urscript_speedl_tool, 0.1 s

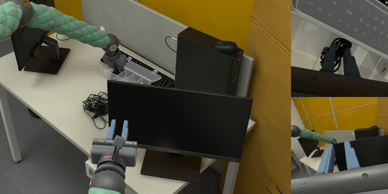R -59 818 864, 9 -4 100, 100 0 -9, 22. L -114 1330 1791, 19 96 20, 88 -7 -47, 17. Camera 1373, 1 64 77, 100 -1 0

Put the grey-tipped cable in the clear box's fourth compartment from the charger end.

speedl(in_tool([0.000, 0.000, -0.001, 0.00, 0.00, 0.00]), a=5) # right
rq_move(205) # right
speedl(in_tool([0.003, 0.002, -0.032, 0.05, -0.05, 0.11]), a=5) # left
rq_move(205) # left
